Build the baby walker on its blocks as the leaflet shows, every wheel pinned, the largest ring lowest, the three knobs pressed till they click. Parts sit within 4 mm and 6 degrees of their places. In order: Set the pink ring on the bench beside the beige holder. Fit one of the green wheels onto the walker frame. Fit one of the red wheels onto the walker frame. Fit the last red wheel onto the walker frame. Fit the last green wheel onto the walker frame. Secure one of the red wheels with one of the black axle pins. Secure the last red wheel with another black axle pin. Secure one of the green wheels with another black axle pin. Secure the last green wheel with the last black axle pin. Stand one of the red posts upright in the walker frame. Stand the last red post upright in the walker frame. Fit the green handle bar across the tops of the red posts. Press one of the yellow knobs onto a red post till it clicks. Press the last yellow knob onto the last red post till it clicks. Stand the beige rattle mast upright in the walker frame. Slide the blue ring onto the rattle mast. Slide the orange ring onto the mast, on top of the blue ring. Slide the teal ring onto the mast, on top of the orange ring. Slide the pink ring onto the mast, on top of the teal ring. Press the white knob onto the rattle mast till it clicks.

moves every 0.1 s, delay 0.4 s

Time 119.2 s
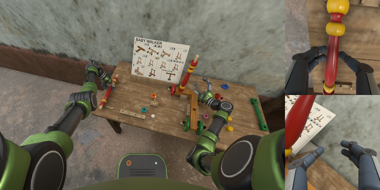C558 R604664382483487598575434504040t500471645i512527647m488528647e572656263 L433702395500600500596500474027t500523646i512480647m488479647e432623317 E500557

R507502506494488482500 L500497499t500469484i500524489m500524490
R507501506495488482500 L500489499t500470485
R507502506495488483500 L500479499i500525489m500525490
R507501506495488482500 L503469497504499500500t500472487
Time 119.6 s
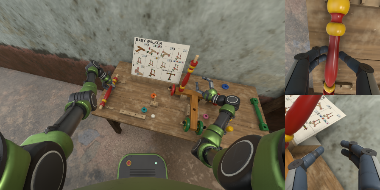C558 R607665384467499594557420519040t500471645i512527647m488528647e579652270 L433703395500600500596500474023t500521645i512482647m488480646e432623317 E500557

R507501505494488482500 L507462496508498499500
R507501505494488482500 L517457492512497498500
R507501506494488483500 L526452490515497498500
R507501507495488483500 L533449488517496498500
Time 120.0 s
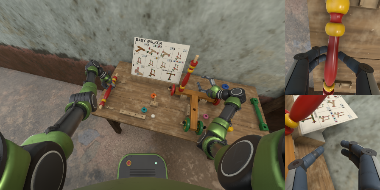C558 R609666386454513588535412531040t500471645i512527647m488528647e585648278 L433698395500600501597500474022t500520644i512482647m488480646e433626314 E500557

R506501506495488482500 L536447488518495498500
R506501506495488482500 L536449488517495497500
R506501506494488482500 L532453489514495497500
R506501507494488482500 L525462491511496498500
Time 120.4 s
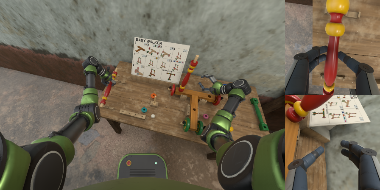C558 R612668388446530579510409541040t500471645i512527647m488528647e590643286 L440683393502599516597502477022t500520644i512482647m488480646e437639301 E500557

R506501506494488482500 L518472494508497499500
R505502506495489484500 L510484496
R504501505496490485500
R503501504497492488500
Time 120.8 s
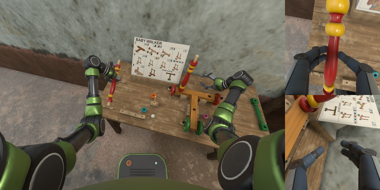C558 R614669391443547568483413546040t500471645i512527647m488528647e592638293 L452666390502594535599503484022t500520644i512482647m488480646e442646292 E500557

R501500502497494491500 L499499499500500499500
R501499501
hold
hold
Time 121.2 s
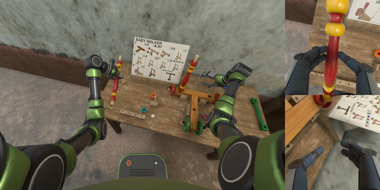C558 R616670393445562557460421547040t500471645i512527647m488528647e592634298 L456660389502592540599504486022t500520644i512482647m488480646e443647291 E500557

hold
hold
hold
L498499499
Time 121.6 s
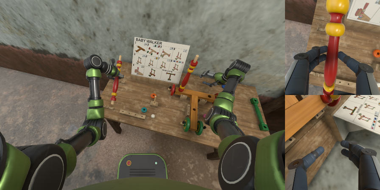C558 R617671393447566553454425547040t500471645i512527647m488528647e592633300 L456660389503592540599503486022t500520644i512482647m488480646e443647291 E500557

Lt500473488i500525488m500526489
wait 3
B498496500
B495487500
B491478499
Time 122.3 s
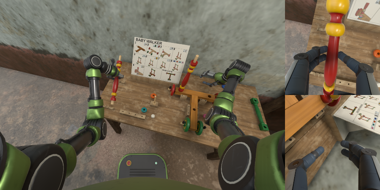C558 R617671393447566553454425547040t500471645i512527647m488528647e592633300 L455660389503592540599503486022t500520644i512482647m488480646e442647291 E500557

B487469499
B484461499
B482454499
B479449498
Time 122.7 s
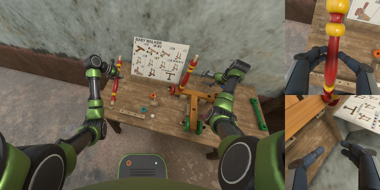C558 R618670393447566553454425548040t500471645i512527647m488528647e595633298 L456661388503592540599502486022t500520644i512482647m488480646e446647290 E500557

B477444498
B475440498
B475437498
B474436498
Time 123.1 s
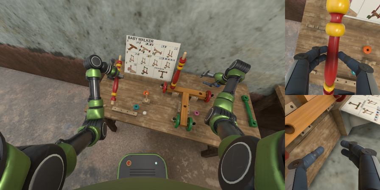C558 R617670393447566553454425547040t500471645i512527647m488528647e595633298 L456660388503592540599503486022t500520644i512482647m488480646e446647290 E500557

B474437498
B474438498
B476441498
B478445499
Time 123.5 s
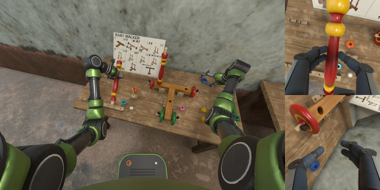C558 R617670393447566553454425547040t500471645i512527647m488528647e596633298 L455660389503592540599503486022t500520644i512482647m488480646e446647290 E500557

B480450499
B482456499
B485463498
B488472499
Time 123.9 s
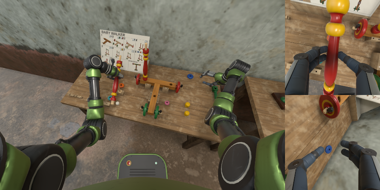C558 R616671394447566553454425547040t500471645i512527647m488528647e594633299 L455660389503591540599503486022t500520644i512482647m488480646e445647290 E500557

B492480499
B496489500
hold
hold
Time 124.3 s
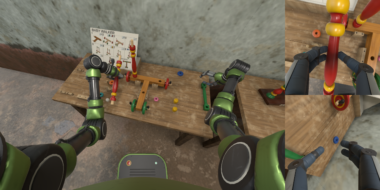C558 R616671394447566553454425547040t500471645i512527647m488528647e592633300 L455660389502591540599503486022t500520644i512482647m488480646e442647291 E500557

hold
hold
Li500525488m500526488
hold
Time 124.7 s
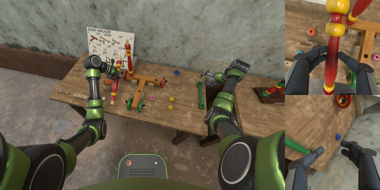C558 R616671394447566553454425547040t500471645i512527647m488528647e591633300 L455660389503592540599503486022t500520644i512482647m488480646e441647291 E500557

L500499499
hold
hold
hold
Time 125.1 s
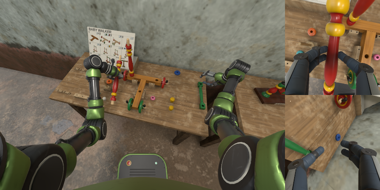C558 R617670393447566553454425547040t500471645i512527647m488528647e592633300 L455660389503592540599503486022t500520644i512482646m488480646e442647291 E500557

hold
R501502497499498497500t500502500i500499500m500498500 L504495496502500500500
R502507496497496494500t500503499i500497499m500497499 L509490494505500499500
R503512494496494490500t500501500i500499500m500499500 L515482487509500498500
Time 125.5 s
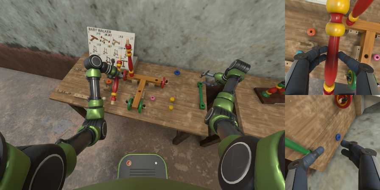C558 R617671393447566553454425547040t500471645i512527647m488528647e592633300 L455660389503592540599503486022t500520644i512482646m488480646e443647291 E500557

R504515492495492487500m500499500 L519475481513499497500t500473489i500526488
R506517491493490485500 L524470477515499496500
R507518490492489483500 L528468478517499495500
R507518490492488483500 L533470485517500494500
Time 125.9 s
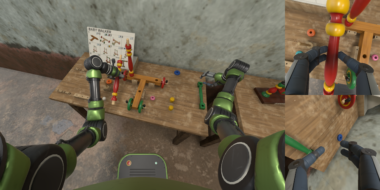C558 R617673392449571549448429548036t500473645i512526646m488526646e591632300 L458658387503589545599503487022t500520644i512482646m488480646e443648288 E500557

R506518490492488483500 L537474493517500493500
R506518491492488483500 L543478502518500493500
R505518491491488483500 L549481509519500492500
R505518491491488483500 L552485515521501492500
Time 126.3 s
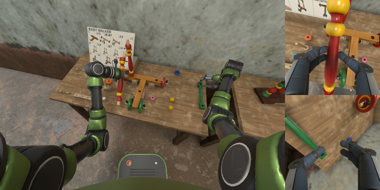C558 R620680389458583536429445545037t500472645i512526647m488526646e589633302 L468647381507578562599500488022t500520645i512482646m488480646e446653278 E500557

R504517492491488483500 L554488519522501491500
R504517492491488483500 L554493523522502492500
R503516493491488484500 L554495525522502493500
R502516495492488485500 L554497527522502494500
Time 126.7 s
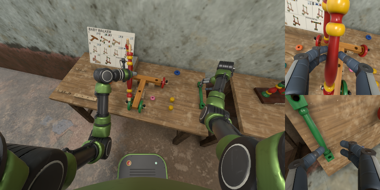C558 R623687386472594521414466537037t500472645i512526647m488526646e585633303 L485639384514561578599494487022t500520645i512482646m488480646e450655272 E500557

R500515497492490486500 L554499528523502495500
R499512498494492489500 L554502529523503498500
R498508498495494492500 L551505529522503500500
R499504498 L545508526520502502500
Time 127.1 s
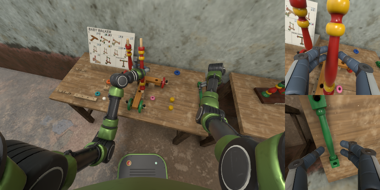C558 R625694383489599507404487526037t500472645i512526647m488526646e581634304 L505637393520537591598489483022t500520645i512482646m488480646e454655271 E500557

L536510521516502503500
R499499499500500499500 L524512514512502503500
L514511508508501503500
L506507503505501502500
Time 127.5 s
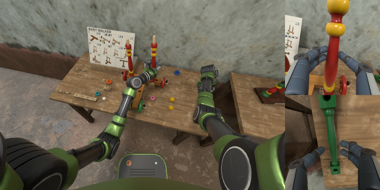C558 R625698383500600500402500518037t500472645i512526647m488526646e578634304 L524638404523511597597493478022t500520645i512482646m488480646e460652276 E500557

hold
hold
hold
hold
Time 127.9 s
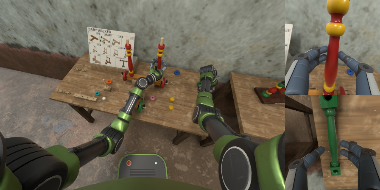C558 R625698383500600500402500518037t500472645i512526647m488526646e578634304 L531642408524501597597500476022t500520645i512482646m488480646e463650280 E500557

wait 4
R499505499 L498500498
R499512499 L498502498500500499500
R499517500 L498504498
R499518500 L498506499
R499516500 L499510499
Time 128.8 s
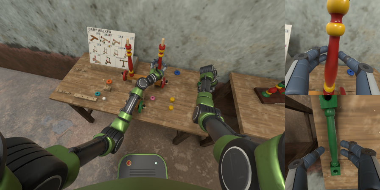C558 R625698383500600500402500518037t500472645i512526647m488526646e578634304 L531642408525500597597500475022t500520645i512482646m488480646e463650280 E500557

R498513499 L499514499
R498508498 L499516498
R499503498 L499514498
L499510498
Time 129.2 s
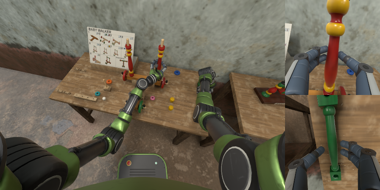C558 R625704383500600500402500519037t500472645i512526647m488526646e578633306 L531644408525500597597500475022t500520645i512482646m488480646e463650280 E500557

L499505499
L499502499
hold
hold
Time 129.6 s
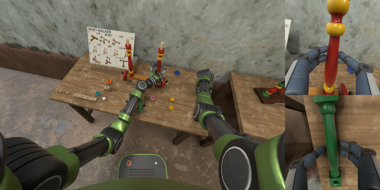C558 R625707383500600500402500518037t500472645i512526647m488526646e579633306 L531650408525500597597500475022t500521645i512483646m488481646e463651279 E500557

R499500500t500504500i500496500m500496500 L499500498t500479492i500519492m500519492
R499501500t500505500i500495500m500495500 Lt500493498i500507498m500507498
Rt500505500i500495500 Lt500501500i500499500m500499500
Rt500505500i500495500m500495500 L499500498t500502500i500498500m500498500
Rt500505500i500495500m500495500 Lt500503500i500497500m500497500
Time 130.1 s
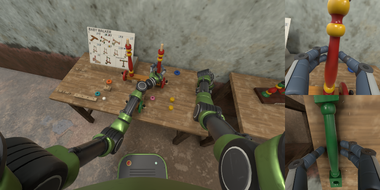C558 R625707383500600500402500518036t500472645i512526647m488526646e579632307 L531650408525500597597500475022t500521645i512483646m488481646e463651280 E500557

Rt500505500i500495500m500495500 L498500497t500503500i500496500m500496500
Rt500499500i500495500m500499500 L497499490499500500500t500506500i500491500m500494500
Rt500505498i500496498m500496498 L495499481497500501500t500504500
Rt500512496i500492497m500492497 L495499472492500503500i500495500
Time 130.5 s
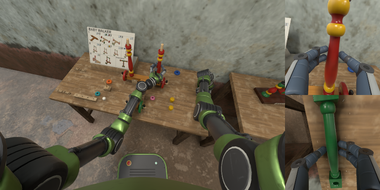C558 R625708383500600500402500518024t500479645i512520647m488520646e579632307 L531651408525500597597500475027t500524646i512481647m488479646e463651279 E500557

R499497499t500517493i500489495m500489496 L497500466486501504500
R499489499501498500500m500489496 L501503464482501505500
R497478500501496500500i500488496m500488496 L505508463479501506500
R492467501500491500500t500514495i500487496 L509512465478500506500m500500501
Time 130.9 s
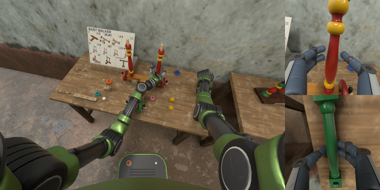C558 R625708383500600500402500518021t500480645i512518647m488518646e579632307 L530651404525503597597500475039t500529646i512473647m488473646e461653274 E500557

R485458504500487500500 L512514467478500506500
R478451508500483500500 L514516469478501506500
R472447510500481500500 L516517470478501506500
R467445511500479500500 L517517472478501505500
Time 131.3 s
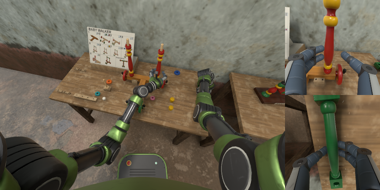C558 R624704383500600501401500515019t500482644i512518646m488518646e578635304 L531653391525525593596501474040t500529646i512472647m488472646e459655268 E500557

R465446511501479500500 L518518472478501505500
R464446512501480500500 L518518473478501505500
R464446513501481500500 L518519473478501506500
R463447513500481500500 L518519474478501506500
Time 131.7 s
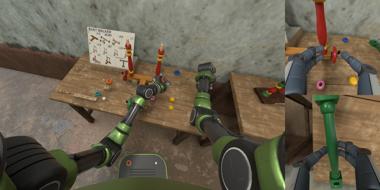C558 R616687387500600501400500495019t500482645i512518647m488518646e573638302 L537660380523551583596501473040t500529646i512472647m488472647e462654269 E500557

R462447513500481501500 L518519475478502506500
R462448513500482501500 L518519475478502505500
R462447514501482501500 L518519475478501505500
R463448513501483500500 L517520476478501505500
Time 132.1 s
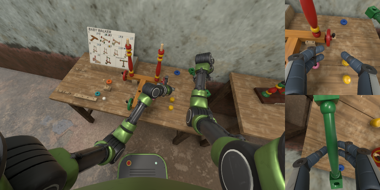C558 R604668391500600502405501470019t500482645i512518647m488518646e569637305 L543668370520573566596500472040t500529646i512472647m488472647e467652273 E500557

R463447513501483500500 L516521478478501505500
R462448512500484501500 L515524480478501505500
R462447513500484501500 L513526482478501505500
R461448512500485501500 L511528486479500505500
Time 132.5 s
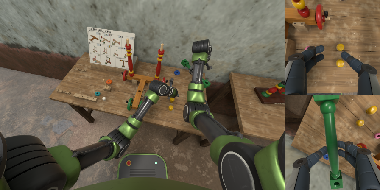C558 R591649396499600502414500449019t500482645i512518647m488518646e565632310 L550675361515589543596498471040t500529646i512472647m488472647e473649278 E500557

R460449512500485500500 L507527491481500504500
R459451512500485500500 L504522495485500503500
R456452512500486500500 L501516497489500502500
R454455511500486500500 L500508498
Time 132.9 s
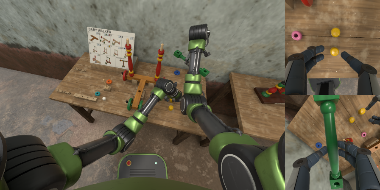C558 R577631401498600502426500433019t500482645i512518647m488518646e560623318 L555685353509598517595497470040t500529646i512472647m488472647e479643284 E500557

R450458510500487500500
R447462510500487500500
R444466510500488500500
R442472509500488500500
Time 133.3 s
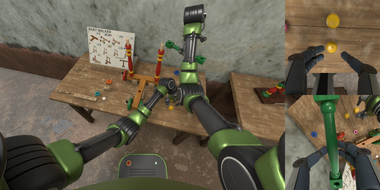C558 R563614406498600502439500421019t500482645i512518647m488518646e553612326 L557693351505600499596495471040t500529646i512472647m488472647e483639289 E500557

R440477509500488500500
R438482508501489500500
R437487508501489500500
R440493506500490499500
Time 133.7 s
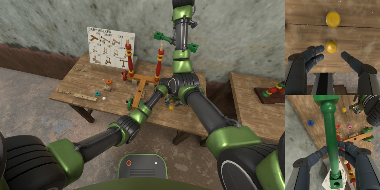C558 R544601410498600501453500412019t500482645i512518647m488518646e544601331 L557693351505600499596495471040t500529646i512472647m488472647e483639290 E500557

R445499506500491499500
R455505504500493499500
R466510503501495500500
R479514501501496500500
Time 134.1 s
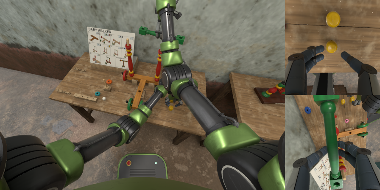C558 R522595414499600501466500406019t500482645i512518647m488518646e533593331 L557693351505600499596495471040t500529646i512472647m488472647e483639290 E500557

R488515500500497500500
R494511499
hold
hold
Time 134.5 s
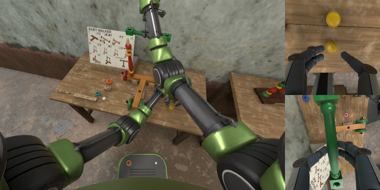C558 R507598416500600500474500404019t500482645i512518647m488518646e526590330 L557693351505600499596495471040t500529646i512472647m488472647e483639290 E500557

hold
Ri500486495m500487496
hold
R501499498 L500500499
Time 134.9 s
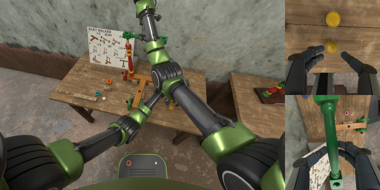C558 R505601416500600500476500403019t500482645i512518647m488518646e526591329 L557693351505600499596495471040t500529646i512472647m488472647e483639290 E500557

hold
hold
R500498498
hold
hold
